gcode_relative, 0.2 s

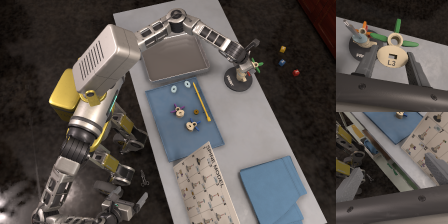R 283 -287 262, 18 78 -60, 95 3 32, 110. L 611 415 295, 47 34 -82, 58 -81 0, 48. Base. Camera 472 -455 1477, -12 41 -91, 95 30 1

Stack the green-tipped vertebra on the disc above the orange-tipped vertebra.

T2 G91 G1 X-2.0 Y17.3 Z0.0 A0.0 B0.0 C0.0 S37.8
